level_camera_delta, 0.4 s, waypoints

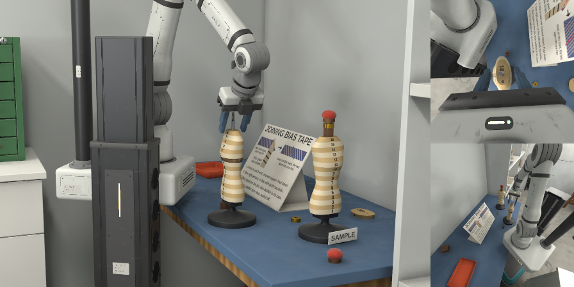R 49 232 1648, -19 85 49, 93 0 36, 52. Base. Camera 495, 0 17 99, 100 -1 0

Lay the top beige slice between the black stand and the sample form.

R499500500500500500456 B500500500
